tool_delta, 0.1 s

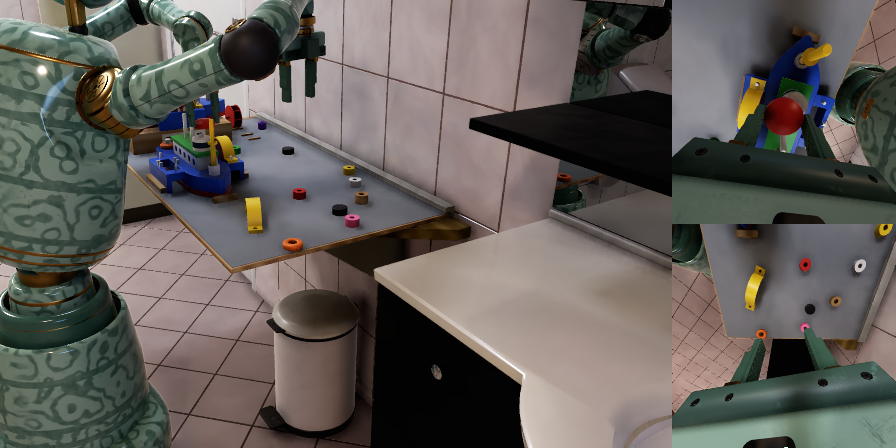R -72 280 1290, 0 100 1, 69 -1 72, 55. L -315 397 1513, 8 99 -10, -82 1 -57, 51. Base. Camera 1331, 1 40 91, 100 -2 0

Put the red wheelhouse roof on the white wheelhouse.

R461493485501499497500 L509513499499500505496 B500500500
